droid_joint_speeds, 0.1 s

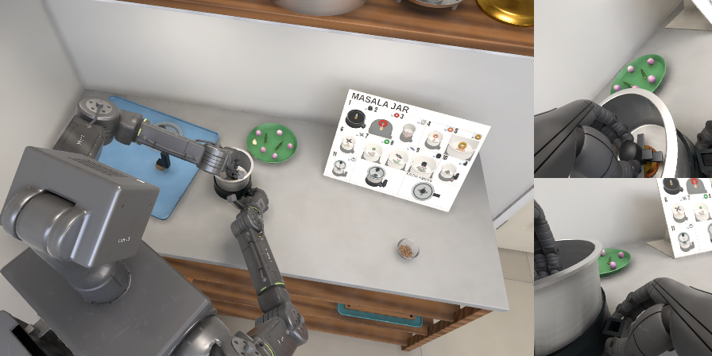R joints 29 5 -65 75 -11 -40 109, 524 131 24, 18 68 -71, 97 -25 0, 16, tips 13 23 104, 21 51 106, 5 52 106, -8 36 47, -18 35 43. L joints 70 46 -100 103 30 -70 97, 536 208 83, 0 0 -100, -93 -36 0, 18, tips 13 -23 104, 20 -54 106, 5 -53 105, -8 -34 54, -18 -33 49. Torso joints 796. Base. Camera 43 -269 1082, 45 31 -83, 62 -78 5

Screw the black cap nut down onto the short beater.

[0.00, 0.00, 0.00, 0.00, 0.00, 0.00, 0.00, 0.98, 0.000, 0.000, 0.000, 0.000, 0.000, 0.000, 0.000, 0.000, 0.000, 0.000, 0.000, 0.000, 0.000, 0.000, 0.000, 0.08, 0.22, -0.12, 0.07, -0.02, 0.70, -0.71, 0.96, 0.000, 0.000, 0.000, 0.000, 0.000, 0.000, 0.000, 0.000, 0.000, 0.000, 0.000, 0.000, 0.008, -0.005, -0.017, 0.000, 0.000, 0.000, 0.00]
